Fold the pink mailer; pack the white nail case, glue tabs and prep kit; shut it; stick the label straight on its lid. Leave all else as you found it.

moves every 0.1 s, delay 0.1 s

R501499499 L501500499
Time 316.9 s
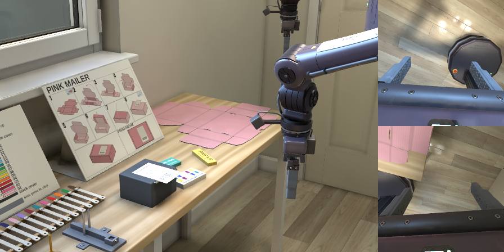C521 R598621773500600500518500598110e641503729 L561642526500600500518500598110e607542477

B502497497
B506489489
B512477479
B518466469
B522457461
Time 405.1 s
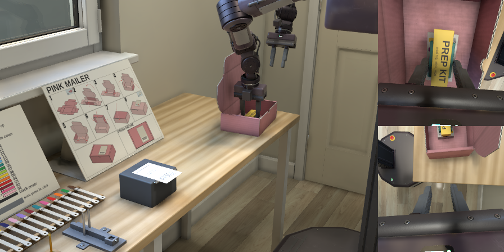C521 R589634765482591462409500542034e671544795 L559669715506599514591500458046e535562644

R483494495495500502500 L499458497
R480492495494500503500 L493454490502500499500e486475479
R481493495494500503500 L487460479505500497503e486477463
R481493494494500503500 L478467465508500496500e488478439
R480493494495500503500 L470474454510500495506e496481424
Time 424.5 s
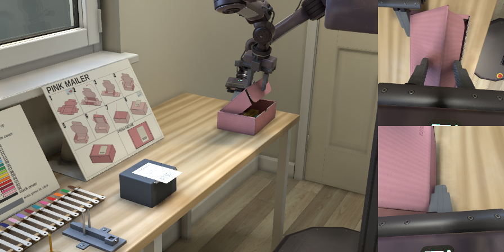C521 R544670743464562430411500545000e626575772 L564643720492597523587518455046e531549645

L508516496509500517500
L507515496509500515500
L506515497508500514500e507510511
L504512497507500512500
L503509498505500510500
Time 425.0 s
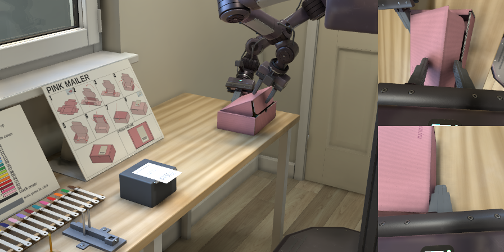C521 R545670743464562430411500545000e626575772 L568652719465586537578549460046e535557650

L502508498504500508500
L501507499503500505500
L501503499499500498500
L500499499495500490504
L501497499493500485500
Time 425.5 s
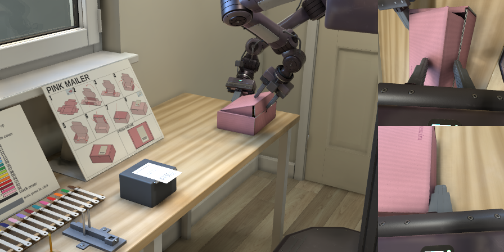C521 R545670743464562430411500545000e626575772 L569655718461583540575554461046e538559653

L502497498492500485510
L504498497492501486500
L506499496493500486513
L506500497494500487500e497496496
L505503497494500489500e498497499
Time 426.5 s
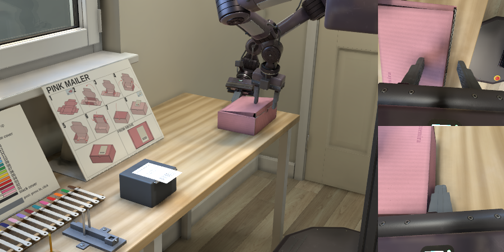C521 R545670743464562430411500545000e626575772 L572659716497598521588512454061e534558647

L501508498
L501506499
L501504499
hold
hold
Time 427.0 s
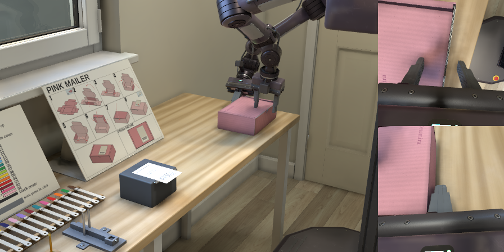C521 R545670743464562430411500545000e626575772 L573662716498598520588511454061e535560647

hold
hold
R502498498
R502497497
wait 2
R501487511 L501481499
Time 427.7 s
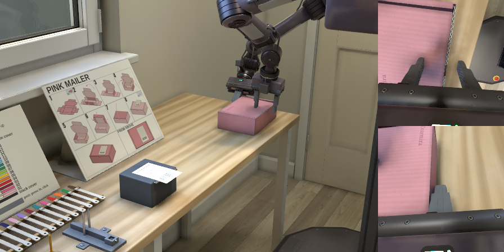C521 R545670742464562430411500545000e627575773 L573662716498598520588511454061e535560647

R502475523500500500510 L500461497e491480496
R507467530500500500507 L495454491501500501500e488474490
R514463530500500500511e518477524 L490460480501500504496
R520460530502500499500e524473526 L482476463502500507500
R523461526505500497512 L474491449504499509493
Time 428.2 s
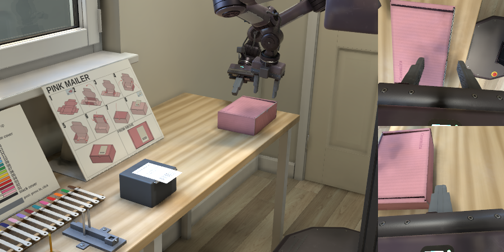C521 R548657755464562430411500546000e633567782 L570645712496598521588513454061e531550642

R525472509513500493500 L471498441505499511500
R527484491521500489500 L470499439505500511500e502487426
R527492481524499487500 L470500440505500511497e512484420
R526495478524499486500 L470500442505499511494e525484416
R524497478524500487500 L472500444504499511500e536485417
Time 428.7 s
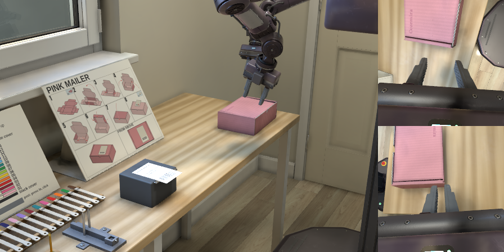C521 R561644758475584452411500546012e648555792 L555642681477593529583534457050e530543604

R522497480523500488500 L473499447504500511497
R515497487515500492500 L474499449505500510500
R506499495506500497500 L472498447505500511497
R502500499e494501499 L471498444505500512500e556486458
Re496500499 L471498442504499512497e541480474
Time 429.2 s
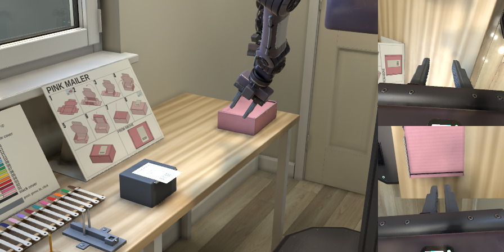C521 R570642750490598482411500546012e642552791 L540642651460584536576552461042e558536564

L467498435504499513500e529474485
L468497439505500513497e515480494
L471498442505500512500
R501500500 L472498441504499512497e499493501
L472498441504499512500e493500503
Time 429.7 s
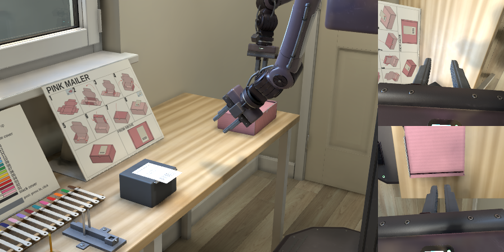C521 R570642750490598482411500546012e641552791 L523642618442570542562571467036e573526556

L472498443505499511497e488508505
L471498442505499511500e484516507
L472498441504499512497e479525509
L474498444504499511500
L476497450504499510500
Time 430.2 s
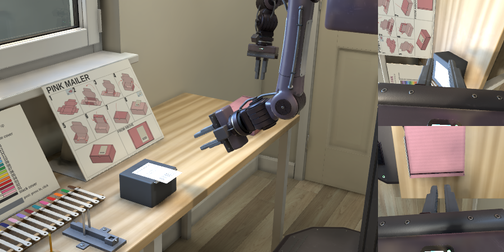C521 R570643750490598482411500546012e641552791 L507641585428552546545585474027e566531559

L480497459503499509500e492539510
L489497477502499506500e499526505
Le501510501
L500498500
hold
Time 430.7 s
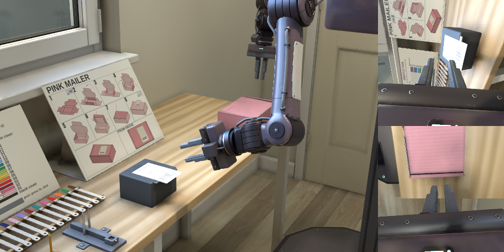C521 R570643750490598482411500546012e642552791 L499640568423541549535591479027e562546563

hold
L500503499
L498517497
L496531495
L494535497
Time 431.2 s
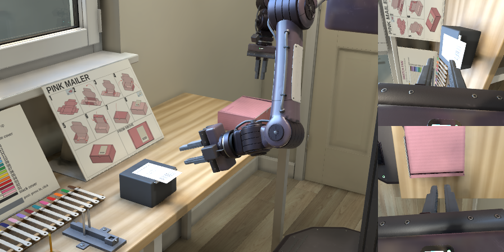C521 R570643750490598482411500546012e641552791 L498643567422541548535591479027e562550565

L493531499500500500500
L491521503
L489510506
L488506507
L489505508
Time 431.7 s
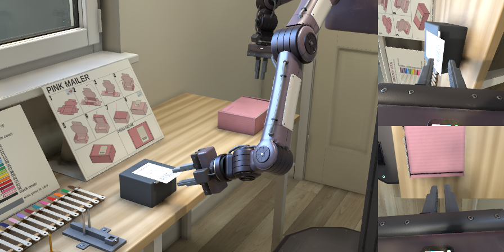C521 R570642750490598482411500546012e641552791 L493657567422541548535591479027e566570571

L494502505
hold
L501499500
L501499500500500500474
hold
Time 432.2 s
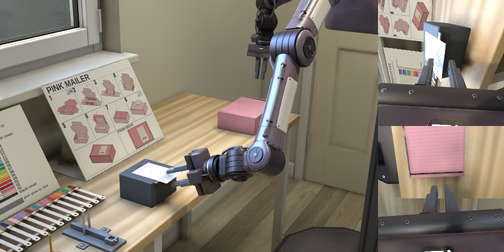C521 R570643750490598482411500546012e641552791 L490659569422541548535591479027e566572573

hold
hold
hold
hold
hold
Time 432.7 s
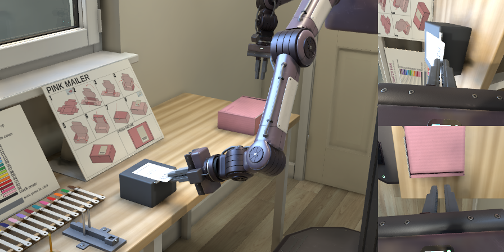C521 R571642750490598482411500546012e641552791 L490658569422540548534592479003e566572573

hold
hold
hold
L501492500
L501479500
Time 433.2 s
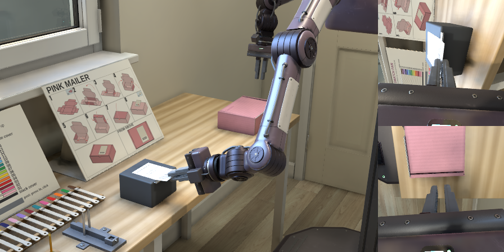C521 R571643750490598482411500546012e641552791 L490658569422539548533592479003e567573573

L503474500
L503469500
L503468500
L504470503
L510476517
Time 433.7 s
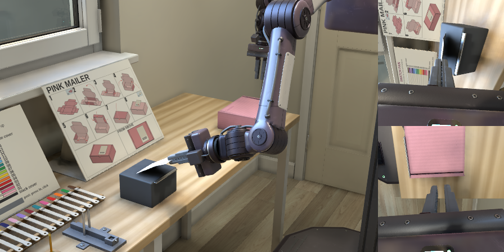C521 R570642750490598482411500546012e641552791 L490644569422541548535591479000e560551566

L517483534500500500500
L524491548
L529497556
L532500559500499500500
L531500559
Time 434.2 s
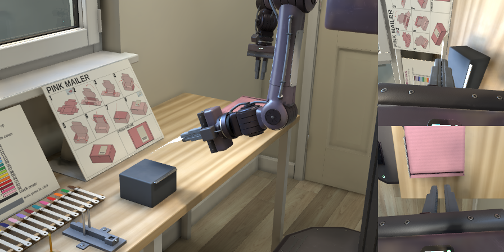C521 R570643750490598482411500546012e641552791 L500637589422541547535591479000e563535561

L531500559
L531501559501500501500
L531501559501499501500
L531501559
L531501558
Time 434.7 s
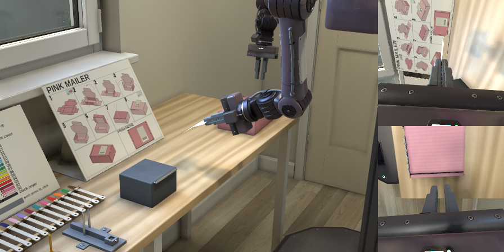C521 R570643750490598482411500546012e641552791 L516638622421541546535591480000e561542563

L531501558500499500500e490540520
L531501559e495546523
L531501560e508551521
L532501558e521554520
L532500558500499500500e531555522
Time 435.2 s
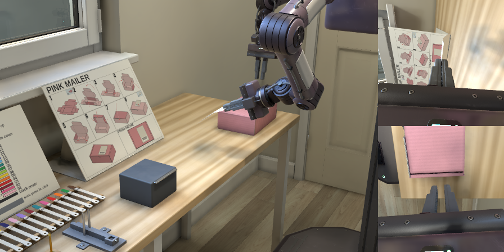C521 R570643750490598482411500546012e641552791 L532639655421541545536591480000e559566574

L531500558e541555526
L531501558e550552530
L531501557500499501500e558546535
L531500558e564538540
L531500558e567530545
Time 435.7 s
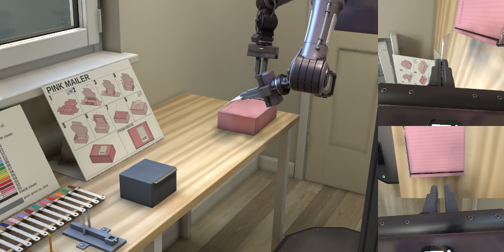C521 R571642750490598481411500546012e641552791 L549639687420541543536591480000e584595589

L531501558e565520549
L530501557501499500500e550512555
L529500554e541505554
L518499534e526500534
Le509499511
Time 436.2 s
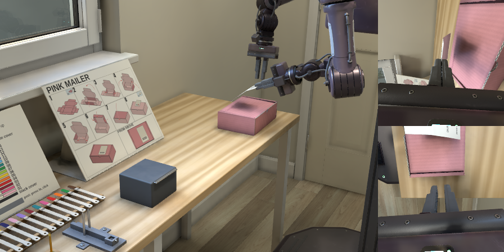C521 R571643750490598481411500546012e641552791 L565640719419540542536591481000e615605617

L500499498
hold
hold
hold
L501507500500502500500
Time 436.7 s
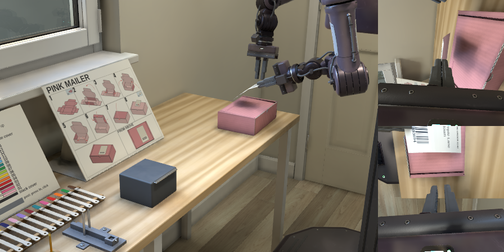C521 R570643750490598481411500546012e641552791 L566640722419540542536591481000e618604620

L500513500500503500500
L499512498500502500500
L500509499
L501508499
R499500498 L502507499
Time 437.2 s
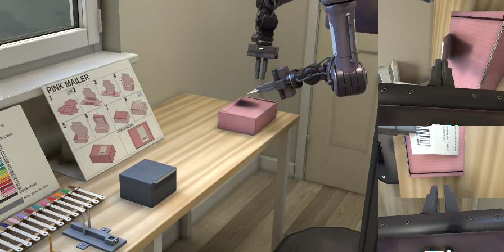C521 R571643750490598481411500546012e641552791 L566645722420541545535591480000e616605619

R492504490503500498500 L503508497
R483508480505500497500 L504509496
R478509476506501497500 L504510495
R479509477507501497500 L505511496
R480509477507501497500 L505510497
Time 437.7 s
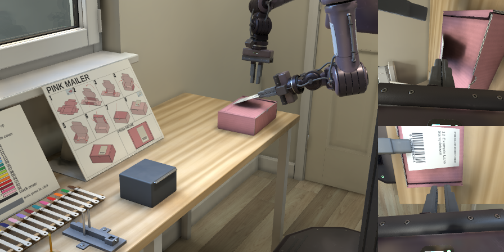C521 R564646744494599487412501547012e630555786 L567650721420541545535591480000e617604619

R480509478506501497500 L505509497
R480509478506501497500 L503509497
R481511479506501497500 L502507498
R489517486 L501503499
R497523495 L501501499
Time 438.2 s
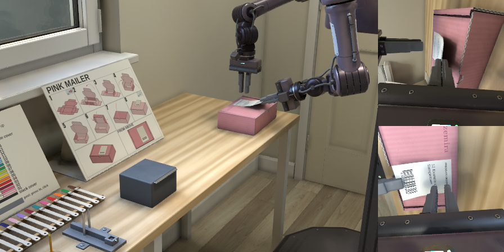C521 R553652732500600499413501548012e610558771 L569656720420541545535591480000e618604620

R501519500
R501512500 L501499500
R501507500
R500505499 L500499499500500500512
hold
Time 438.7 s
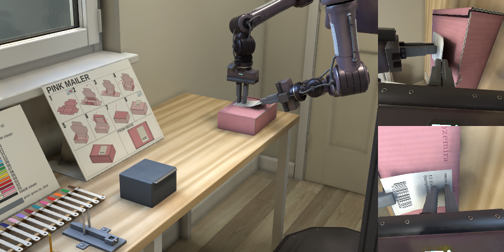C521 R552660731500600500413500549012e609562767 L570656720420541545535591480000e618604620

hold
hold
hold
hold
L501499499
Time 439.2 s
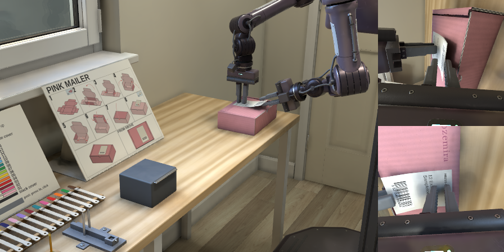C521 R552660731500600500413500549012e609562767 L570656720420541545535591480012e618604620

L505497497
L509495494
L510494493
R502502498 L512494491500501500503
R507497495500500500500 L516489483
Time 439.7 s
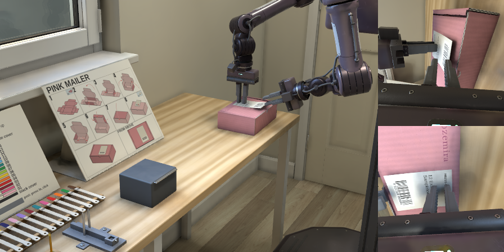C521 R552660731500600500413500549012e609562767 L573654719420541545535591480012e620604618

R513491492e503495507 L517484473500500500507
R518493489 L509483467
R521501487 L497485464500499500512
R515506491 L491487463
R504505497 L490488464500500501505
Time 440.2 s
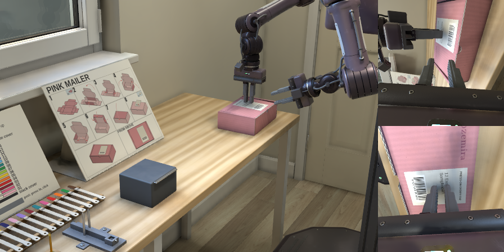C521 R559659726500600500413500549012e612562770 L578647704421541545536591480025e620601603

R500505500 L489488464
R501505500 L491489467
L495493480
R502502499
R507496496 L500499500
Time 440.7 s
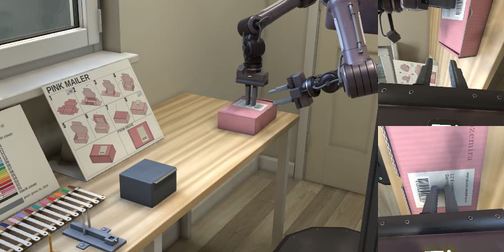C521 R560661726500600500413500549012e612563770 L573641687421541545535591479030e614594587

R513491493
R519494489
R522501488
R515506492
R505506497
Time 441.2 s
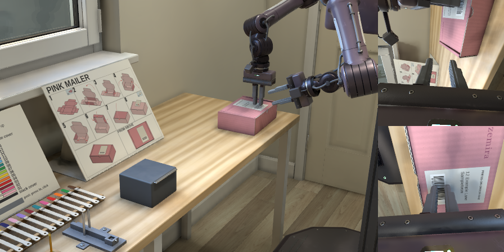C521 R568659722500600500413500549012e615564772 L573641687420541545535591479030e614594586

R501505500
R500504500
hold
R501504500
L500500500
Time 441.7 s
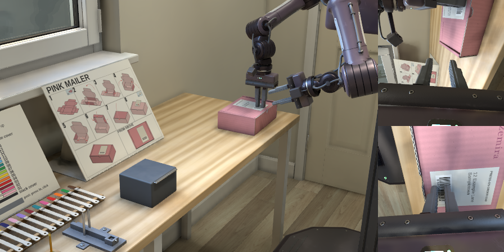C521 R569661721500600500413500549012e615565771 L573641687420541545535591479030e614594587

hold
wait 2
R501486501
R501470505499500500521e500481511
R502468518497500502500e512476522
R505475531494500503540e529481530
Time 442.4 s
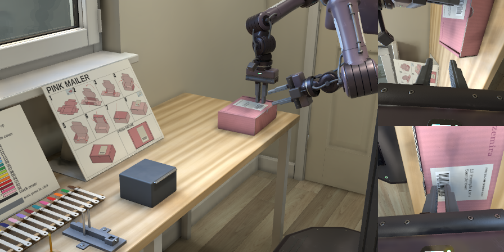C521 R569655722500600499413500549012e615562774 L572641687420541545535591479030e614594587

R506481540492500504540e539485531
R505484544492500505540e542485528
R505486544492500505540
R504487541492500504536
R503492524495500502500
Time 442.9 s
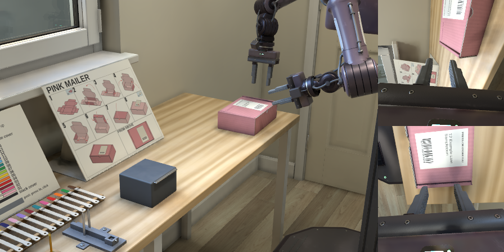C521 R571644744492599486413500549052e636552790 L573641687420541545535591479030e614595587

R501497507
hold
hold
hold
hold
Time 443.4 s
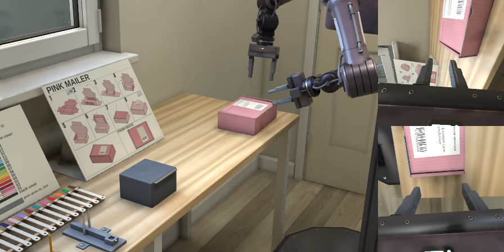C521 R571642750490598482413500549076e641551792 L573641687420541545535591479030e614594587

hold
hold
hold
hold
hold
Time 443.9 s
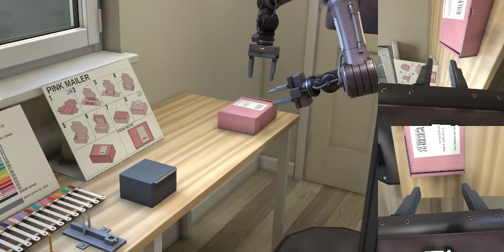C521 R571643750490598482413500549076e641551792 L573641687420541545535591479030e614594587

hold
hold
hold
hold
hold
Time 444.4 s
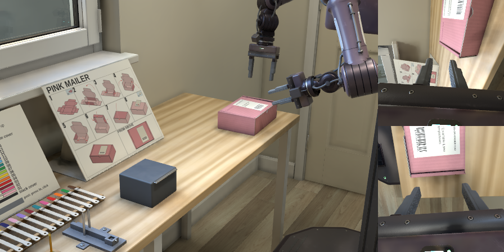C521 R571643750490598482413500549076e641551792 L573641687420541545535591479030e614594587

done
